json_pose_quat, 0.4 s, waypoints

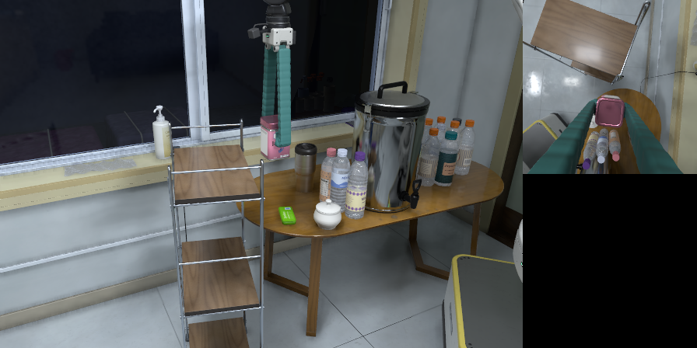R 910 20 308, 1 -1 -100, 68 -73 1, 76. Camera 537 1238 737, 30 -87 -40, -95 -33 0
{"arm": {"position": [0.910, 0.020, 0.308], "rotation": [0.006, 0.931, 0.366, 0.001], "gripper": 0.076}}

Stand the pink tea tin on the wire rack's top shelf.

{"arm": {"position": [0.904, 0.141, 0.381], "rotation": [0.001, 0.910, 0.414, 0.001], "gripper": 0.053}}
